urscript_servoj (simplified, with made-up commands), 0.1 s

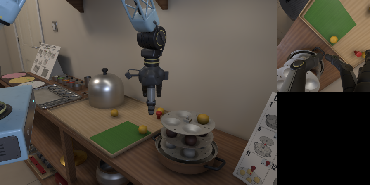R joints -1 30 16 120 -15 32 -36, 599 135 975, 0 -1 -100, 44 90 -1, 5, tips 0 -15 176, 30 125 157, 0 13 178, -30 124 157. Torso joints 566. Camera 260 -597 1328, 34 88 -34, 93 -37 -1
servoj([-0.0198, 0.5196, 0.2741, 2.0890, -0.2663, 0.5672, -0.6331])
rq_move(247)
set_thumb([0.000, -0.015, 0.176])
set_index([0.030, 0.125, 0.157])
set_middle([0.000, 0.013, 0.178])
set_ring([-0.030, 0.124, 0.157])
set_torso([0.566])

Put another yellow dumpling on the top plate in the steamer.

rq_move(255)
set_thumb([0.000, -0.010, 0.176])
set_middle([0.000, 0.008, 0.178])
